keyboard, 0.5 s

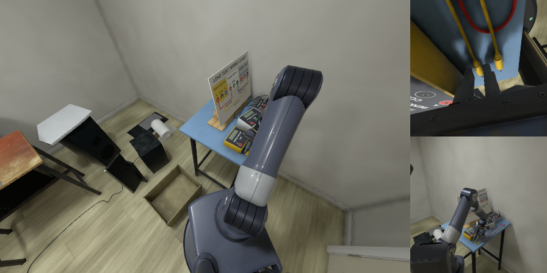R 243 667 405, -31 86 -40, 80 1 -60, 18. Base. Camera 687, 0 79 61, 100 0 0

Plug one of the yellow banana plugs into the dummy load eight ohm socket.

> f4 x18
